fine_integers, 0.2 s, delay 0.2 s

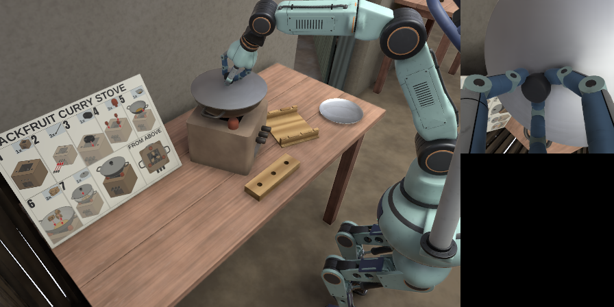R 619 93 315, 47 -6 -88, -85 25 -47, 24, tips 0 -20 146, 16 9 145, -18 12 146. Base. Camera 117 963 899, 37 -64 -68, -87 -50 0
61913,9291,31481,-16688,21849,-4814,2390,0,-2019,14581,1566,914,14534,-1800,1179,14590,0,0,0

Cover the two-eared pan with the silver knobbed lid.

61867,9261,31757,-16630,21801,-4815,3013,0,-2447,14610,1949,1096,14567,-2163,1366,14632,23,-7,0
